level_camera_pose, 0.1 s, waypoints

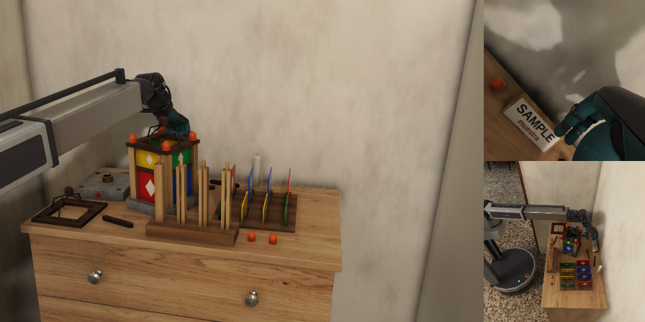R -190 427 1327, 25 95 -18, 22 13 97, 30, tips 15 25 122, 24 70 123, 6 70 123, -9 32 78, -18 32 70. Base. Camera 1492, 1 33 95, 100 -3 0
R453607582525595482522513597030t500500500i500500500m500500500r500500500l500500500 B500500500

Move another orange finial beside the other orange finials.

R446610580521596483525512596031t500501500i500500501r500500499l501499499
